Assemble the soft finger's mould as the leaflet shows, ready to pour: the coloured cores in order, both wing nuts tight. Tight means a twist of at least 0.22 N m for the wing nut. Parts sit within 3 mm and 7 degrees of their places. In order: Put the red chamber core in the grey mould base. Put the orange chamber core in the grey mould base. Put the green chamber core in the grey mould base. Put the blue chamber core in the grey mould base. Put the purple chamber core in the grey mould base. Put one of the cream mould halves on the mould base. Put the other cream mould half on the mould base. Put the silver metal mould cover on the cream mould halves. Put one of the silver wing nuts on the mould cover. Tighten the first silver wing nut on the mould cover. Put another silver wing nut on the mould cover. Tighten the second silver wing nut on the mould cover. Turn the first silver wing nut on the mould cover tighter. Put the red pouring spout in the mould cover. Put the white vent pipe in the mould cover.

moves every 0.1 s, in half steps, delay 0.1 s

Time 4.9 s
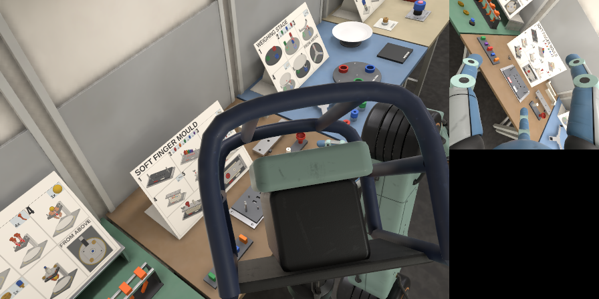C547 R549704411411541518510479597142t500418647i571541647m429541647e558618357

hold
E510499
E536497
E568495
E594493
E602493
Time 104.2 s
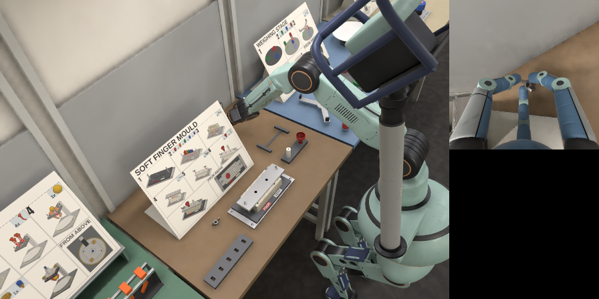C547 R443778529420558511558581492017t500485646i515508646m485507646e543679487

R521492503500496500500
R544486505500492500500
R565478508500488503500t500499500i498500499m501500499
R580474508500486503500
R591470502498484501500i499500499
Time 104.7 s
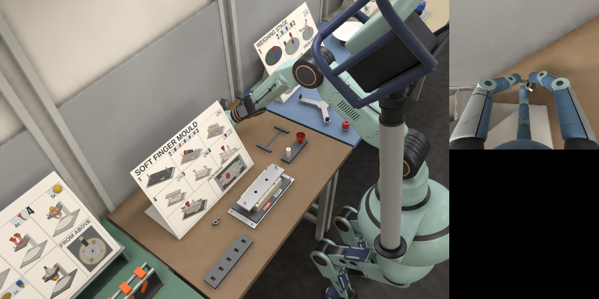C547 R451775530419558507558582495017t500485646i516508647m485508647e547674488

R590472495498482501500t500499500i499500500m501500500
R589472488498482501500
R590474479498480501500i498500500
R588474468498476501500m501500500
R584476460497476503500
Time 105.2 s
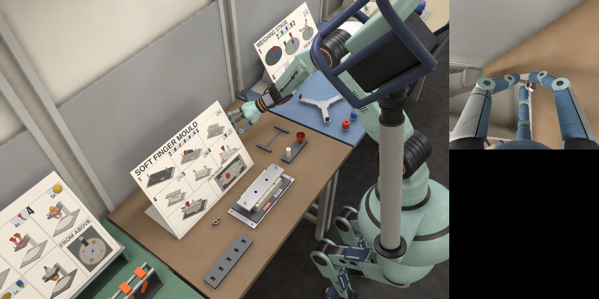C547 R476767528418556493556583504019t500483646i516509647m485508647e561663490

R581478453497476503500m502500499
R576480447498478501500i498499499
R570482441500478503500
R567484436498478504500i497499499
R560486429497476503500m502500499
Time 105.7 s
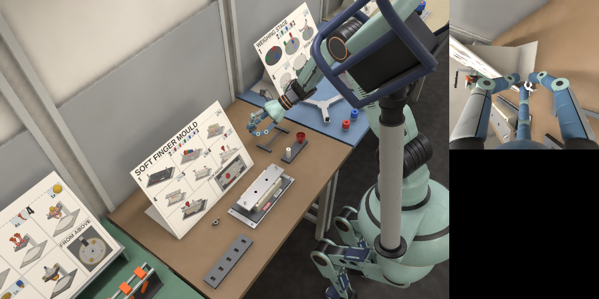C547 R498761514419554476552584514018t500483646i515508647m485508647e571654487

R552488422498474501500
R541490416498472501500
R533494412497472503500m503500499
R523498410497472503500
R515500409500474503500
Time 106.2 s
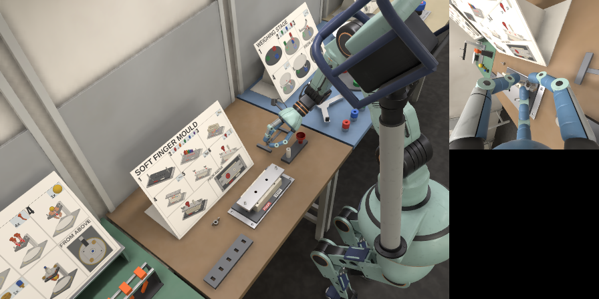C547 R511758492425551458545586524018t500483646i515508647m485509647e576649481

R508504420500476503500i497500499
R507510434498480501500m503499499
R504520458497488500500
R503524479
R501518492
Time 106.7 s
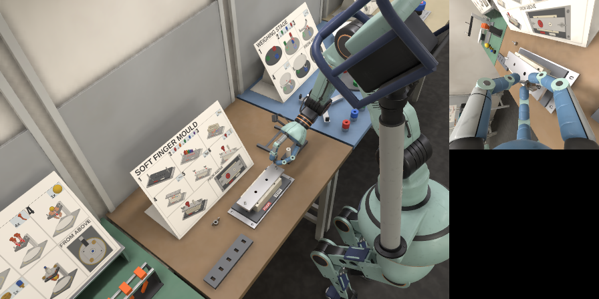C547 R514760472434550444539587531018t500483646i515508647m485509647e573648478

R500508497
Rm504498499
hold
hold
hold
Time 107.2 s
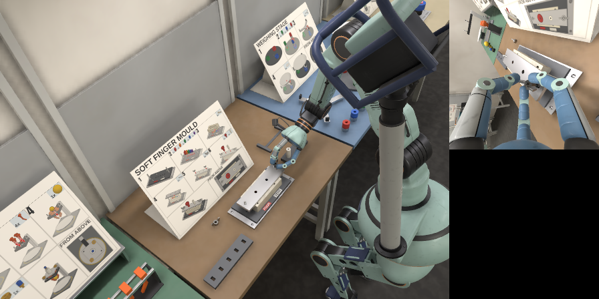C547 R515762471434550444539587531018t500483646i515508647m485508647e572650480

Ri496499499
hold
R499500498505500496500i496499498
R499500496509500489500
R499502496508500491500m504500499
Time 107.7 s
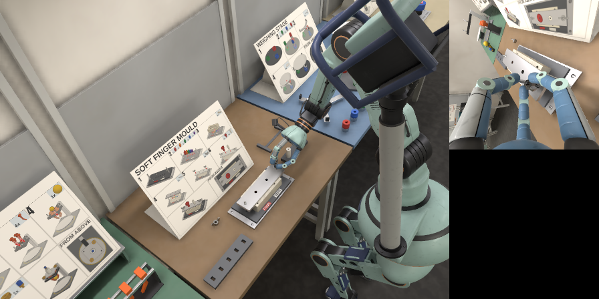C547 R514762471434551444540586532018t500483646i515508647m485508647e572649479

R499506498
R500506500
R500506500
R500508500i496500499
R500508500m504499498
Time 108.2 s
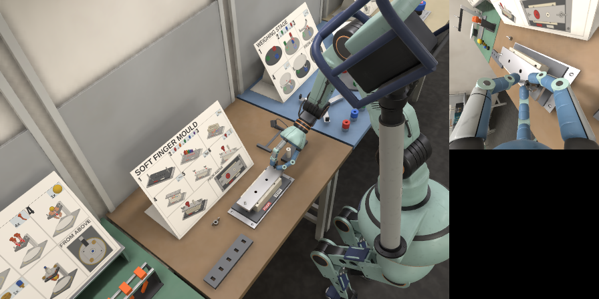C547 R514764471437556446543583535018t500483646i515508646m485508647e572648477

R500508500
R500508500
R500506500
hold
hold
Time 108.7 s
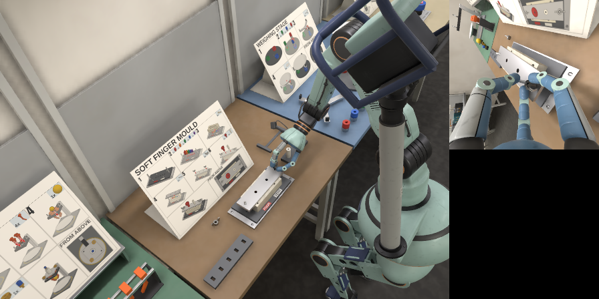C547 R514766471437556446543583535018t500483646i515509647m486508647e571649479

Rm504499498
hold
R500502500
R500504500t500495500i500502498m499501498
Rt500492501i504504499m496504499
Rt500493500i505505499m495505499
Rt500496500i505504499m495504500
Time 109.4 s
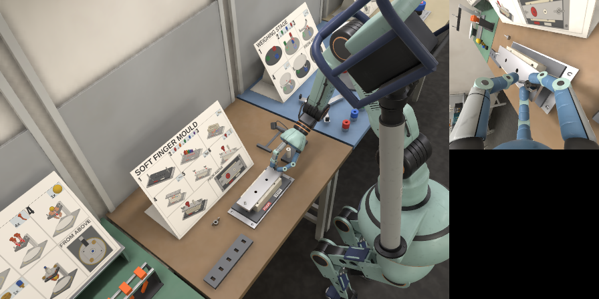C547 R514766471437556446543583535023t500479646i516510646m484509645e571650479

Ri504501501m496501501
hold
Ri502500502
Ri502500501
Rm500500501
Ri501501501
hold
R500498500i500501500
R500484500
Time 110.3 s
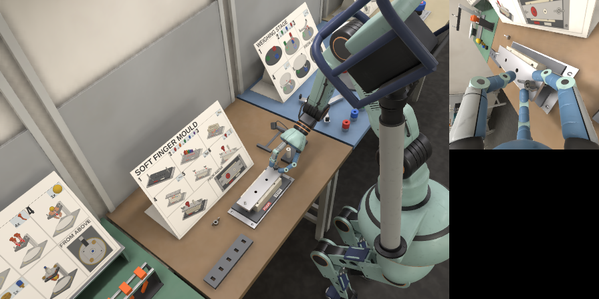C547 R514766471437556446543583535033t500475646i522512647m479512647e571650479

R500468500
R500460500
R500460500502500499500t500495500i504502500m496502500
R497472500510502497500t500494500i505503500m494503500
R496490498521508490500
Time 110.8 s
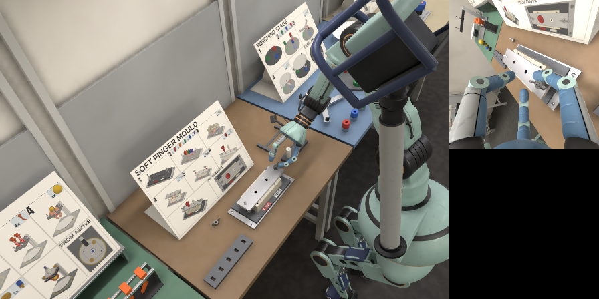C547 R514758471437557448544582537038t500473646i523513647m477513647e576644473

R493500498530516486500
R490502498536526483500t500499500
R490500498534534482500
R492500499530540480500
R494502500523544481500
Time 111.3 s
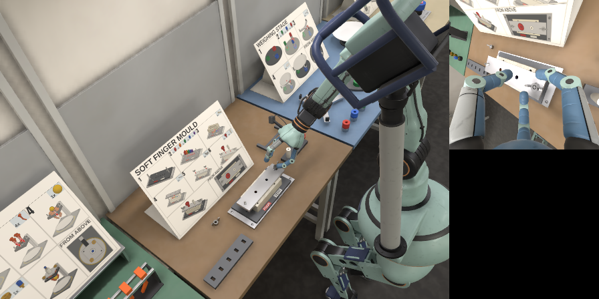C547 R512758471439577481564562545046t500469646i527515647m473515647e586637457

R494502500514546483500
R497502500509546482500
R500502497503542482500
R500502497500542484500
R499500498498546486500
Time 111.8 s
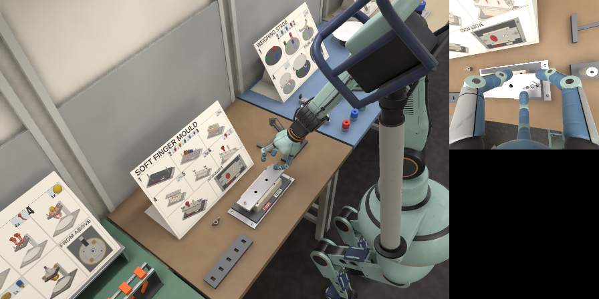C547 R511759472452587512587546518046t500469646i527515647m473515647e592634451

R499500498494550484500
R502502499490550485500
R502504499488550486500
R502502499487550485500
R503500497483548486500
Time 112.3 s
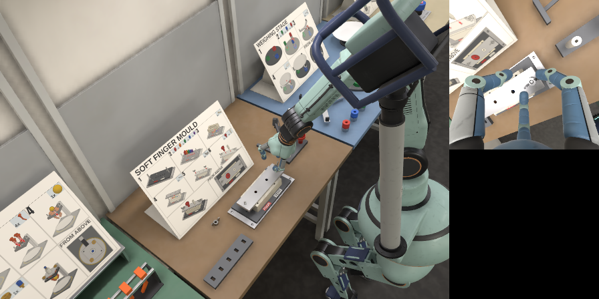C547 R512759472473593523590533472046t500469646i527515647m473515647e587635452

R503502497481548487500
R504502499483548489500
R503502500481546490500
R503500500479546491500
R503502500478548492500
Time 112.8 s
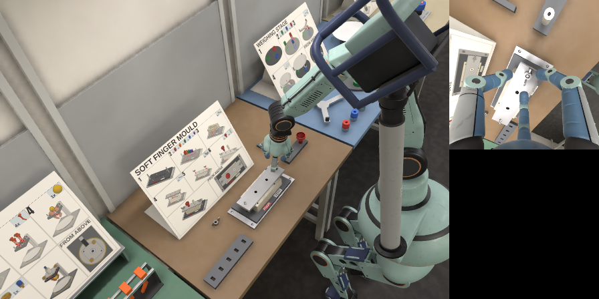C547 R514760471493599514570515431046t500469646i527515647m473515647e581637453

R503502500479544494500
R503500500483534496500
R503500500489524496500
hold
R501500502498502501500
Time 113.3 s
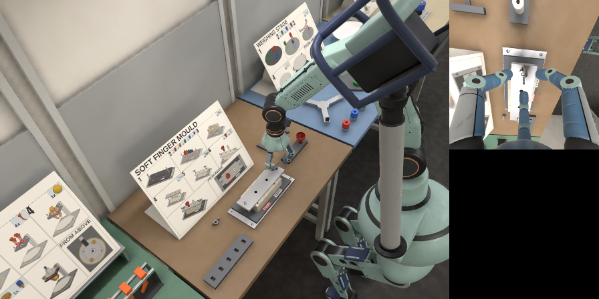C547 R515760471500600500544500410046t500469646i527515647m473515647e578639455

hold
R500500500500500500500
hold
hold
R499510490
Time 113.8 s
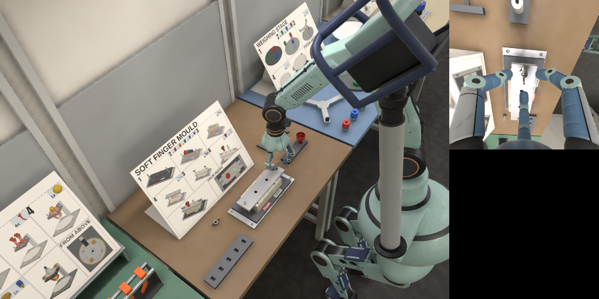C547 R515760471500600500544500410046t500469646i527515647m473515647e578639455

R499520480
R498524486
R502524496
R513516502
R524506506
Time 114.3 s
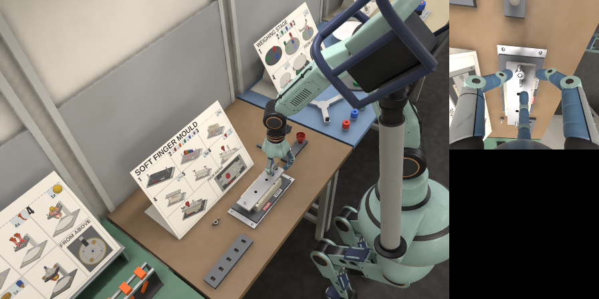C547 R515765468500600500544500410046t500469646i527515647m473515647e575640456

R528500502
R527500495
R525500487
R522502479
R512502474
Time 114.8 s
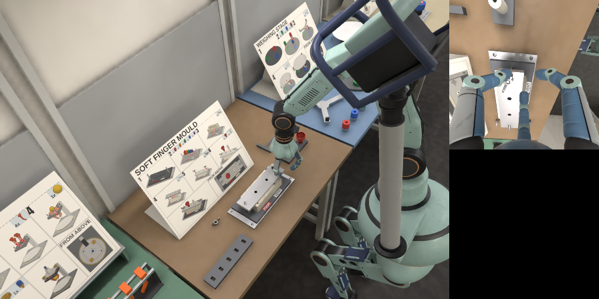C547 R522766467499600500544500410048t500467647i527515647m473515647e579638455

R502500472t500503500
R492500472t500504499
R485500476t500505499
R477500485t500505499
R472500492t500504499
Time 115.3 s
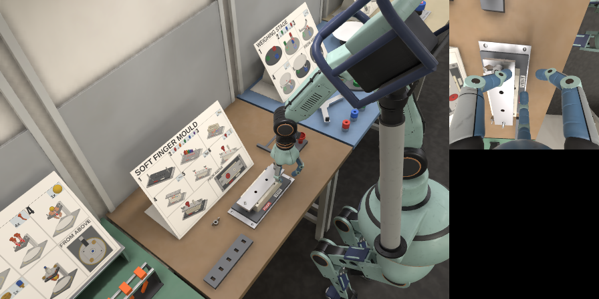C547 R521766460500600500544500410046t500469647i527515647m473515647e579638454

R470500502
R471500509
R477500519t500498501
R485500526t500496501
R495502528t500494502
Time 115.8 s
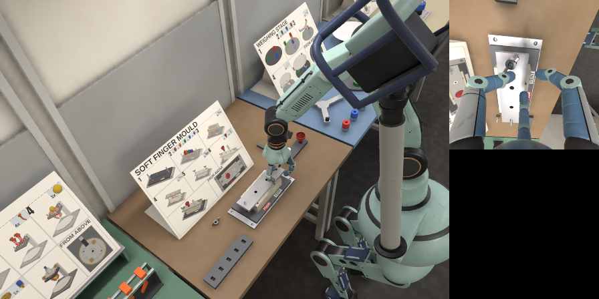C547 R514766462500600500544500410042t500475645i527515647m473515647e574640454

R503502529t500493502
R513502528t500492502
R522500520t500493501
R527500511
R530500501
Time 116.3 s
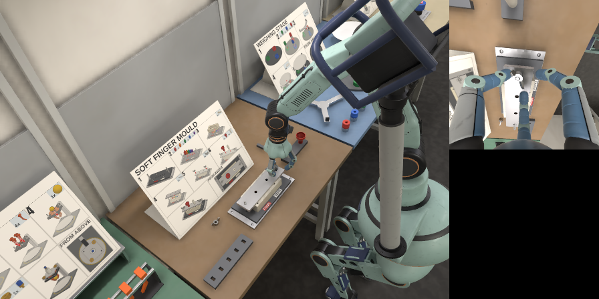C547 R517766469499600500545500410048t500467647i527515647m473515647e575640456

R528500492
R524500485t500503500
R515502477
R508502472t500506499
R498500470t500506499
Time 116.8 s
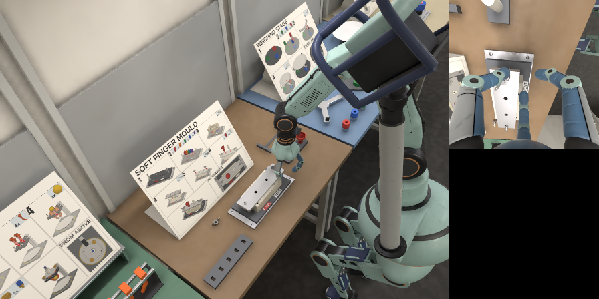C547 R523766465499600500544500410049t500464648i527515647m473515647e580638455

R490500472t500507499
R480500480
R474500488t500506499
R471500496t500504499
R470500505t500501499
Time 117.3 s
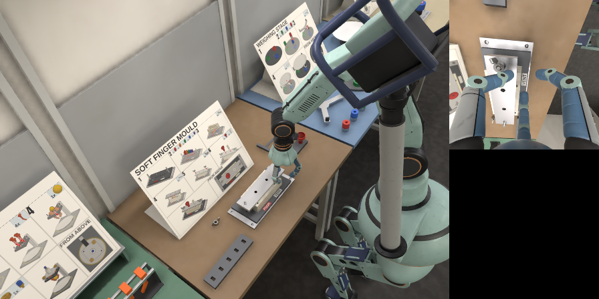C547 R519766460500600500544500410044t500473646i527515647m473515647e578638454

R473500515t500498500
R481502521t500496501
R489502527t500494501
R499500530t500493502
R508500528t500492502
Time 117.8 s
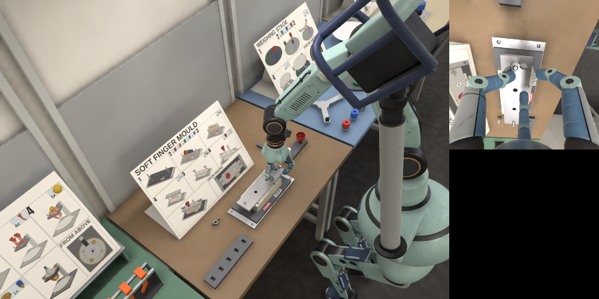C547 R514766465499600500544500410043t500474645i527515647m473515647e574640455

R518502524t500493502
R524502516t500494501
R528500508
R529500497
R527500488t500501500
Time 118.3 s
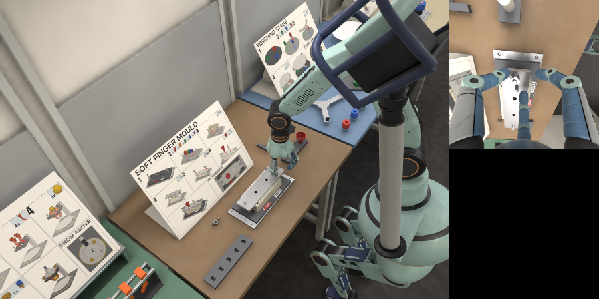C547 R519766469499600500544500410049t500464647i527515647m473515647e576639456

R522500479t500503500
R515500474t500505499
R504500473t500506499
R495500473t500507499
R485500476t500507498
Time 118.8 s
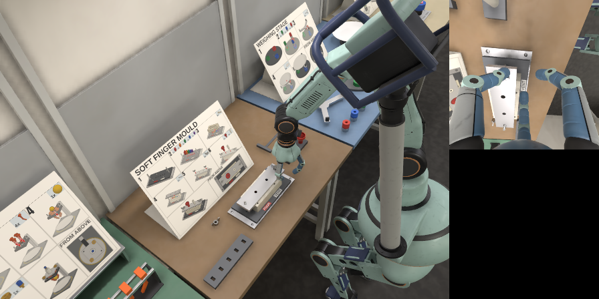C547 R522766463499600500544500410049t500464648i527515647m473515647e580638454

R478500480t500507498
R473500489t500506498
R469500500
R472502510
R476502518t500498501
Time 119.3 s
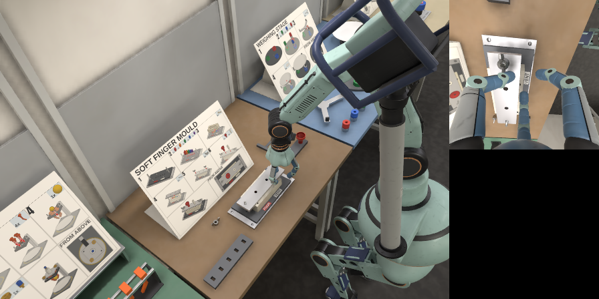C547 R516766460500600500544500410042t500475645i527515647m473515647e576639454

R484500524t500495502
R492500528t500493503
R503502529t500492503
R512502527t500492502
R521502519t500493501
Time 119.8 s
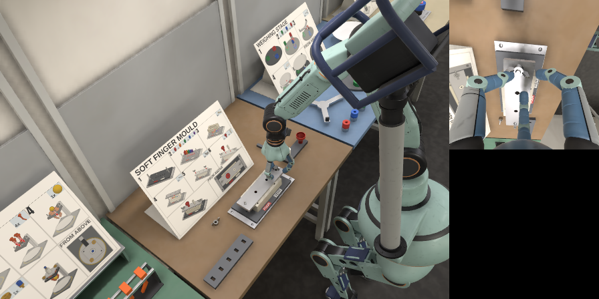C547 R514766467499600500544500410045t500471647i527515647m473515647e573640456

R525500511
R517500504
R507500502
Rt500501500
Rt500502500
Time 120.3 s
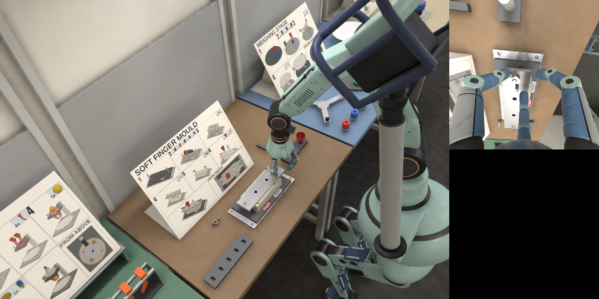C547 R518767469499600500545500410049t500465647i527515647m473515647e576639456

R499498498t500506500i496498500m505498500
R495486497500506500500t500504499i497498499m504498499
R488474492500514500500t500506498i494496498m507496498
R483476486500528500500i495497498
R477484482500544500500t500506498i495497498m505497498
R466490479500552500500i497498499m503498499
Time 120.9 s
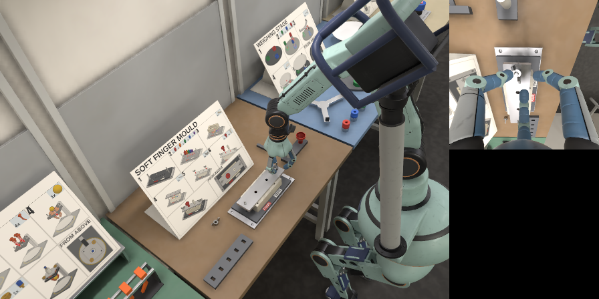C547 R516762467499600500534500406036t500471646i521512645m479512645e577639455

R458494472499556498500t500501501i502501502m497502502
R452498467499558498500t500499501i500500501m500500501
R450502466500558500500t500500502i503502502m497502502
R453504469498558501500t500500501
R457502471498556501500
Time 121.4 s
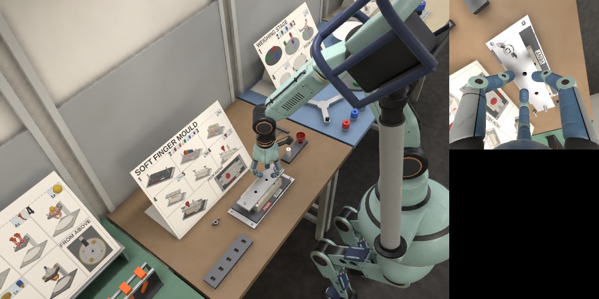C547 R504761459500600501481501402033t500474646i521512646m480512646e570641454

R457502471498558501500
R457504471498558501500
R457504471500558500500
R460502471500556500500
R459502469498556501500
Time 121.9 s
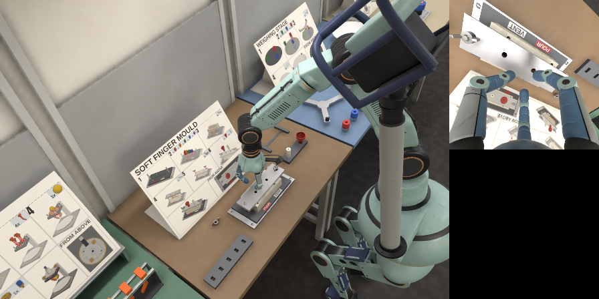C547 R493762451500600501433500426036t500474647i522513647m478513647e561646452

R457502471498558501500
R457504471498556501500
R457504471498556501500
R457502471499558498500
R458502472499556498500
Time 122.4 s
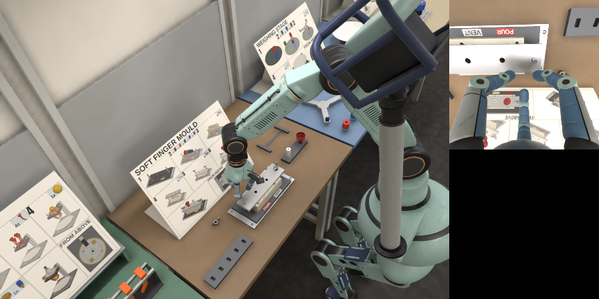C547 R481763443499600500404500471036t500474647i522513647m478513647e553651448

R458504472498556501500
R457504471500558503500
R457504471500558500500
R460506471500556500500
R462510474500556500500
